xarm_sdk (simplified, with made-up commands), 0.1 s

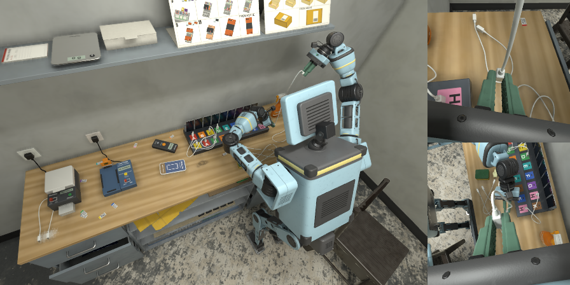R 502 -174 1365, 0 52 -86, 100 0 0, 10. L 512 -105 953, -17 -70 -70, -95 30 -6, 11. Base. Camera -233 761 2036, 54 -30 -78, -40 -91 6
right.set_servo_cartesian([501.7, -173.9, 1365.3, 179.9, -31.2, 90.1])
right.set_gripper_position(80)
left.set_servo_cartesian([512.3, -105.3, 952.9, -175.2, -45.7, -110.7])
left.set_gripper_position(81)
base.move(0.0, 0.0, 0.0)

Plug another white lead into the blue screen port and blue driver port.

right.set_servo_cartesian([501.7, -174.0, 1359.3, 179.9, -31.2, 89.6])
right.set_gripper_position(0)
left.set_servo_cartesian([512.3, -99.5, 955.9, -175.2, -45.7, -110.7])
left.set_gripper_position(0)
